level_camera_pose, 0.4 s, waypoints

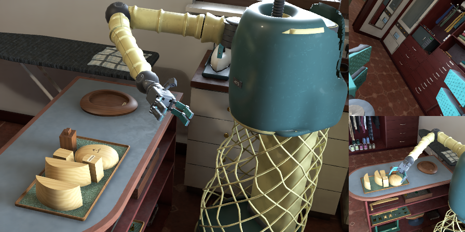R 46 797 1385, 46 11 -88, -79 -40 -46, 105. Base. Camera 1917, 3 50 87, 100 -5 0
R512699596546511412421460454105 B500500500

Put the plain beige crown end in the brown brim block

R488708602519513403408469478101
